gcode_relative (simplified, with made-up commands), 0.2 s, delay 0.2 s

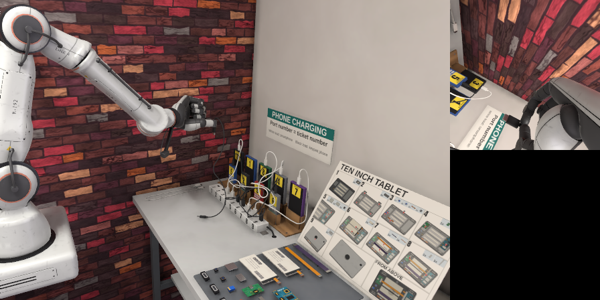R 721 185 342, 98 -14 -13, 15 99 3, 0, tips 24 57 155, 29 75 156, 9 64 89, -15 61 80, -31 59 73. Base. Camera 134 -944 662, 46 83 -32, 88 -48 3

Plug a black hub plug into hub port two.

G91 G1 X9.3 Y9.7 Z-53.0 A-1.0 B3.6 C0.5 S0.0
